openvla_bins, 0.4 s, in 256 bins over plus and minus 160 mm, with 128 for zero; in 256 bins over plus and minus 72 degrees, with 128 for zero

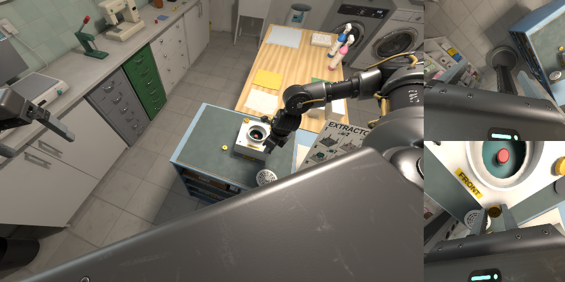R 267 36 717, 0 53 85, 69 -61 38, 32. L -386 6 339, 0 53 85, 94 -29 18, 110. Base. Head -20 58. Camera 743, 0 -53 -85

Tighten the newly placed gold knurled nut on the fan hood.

128 128 128 128 80 52 75 128 128 128 128 128 128 255 128 128 128 128 128
